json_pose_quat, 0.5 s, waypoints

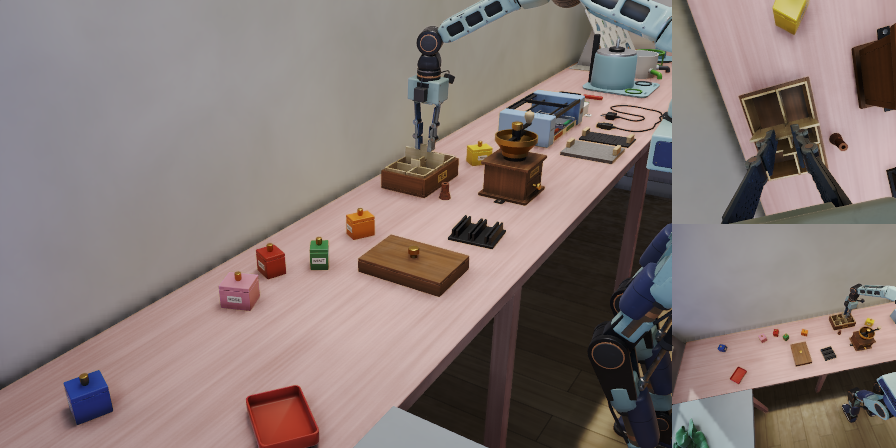R 688 49 885, 3 -1 -100, -100 5 -3, 27. Base. Camera -99 1704 1504, 50 -75 -43, -84 -54 -3
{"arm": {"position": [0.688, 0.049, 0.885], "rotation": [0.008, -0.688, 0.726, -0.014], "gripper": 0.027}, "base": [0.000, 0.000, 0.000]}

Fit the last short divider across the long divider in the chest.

{"arm": {"position": [0.690, 0.049, 0.854], "rotation": [-0.003, -0.688, 0.726, -0.002], "gripper": 0.000}}
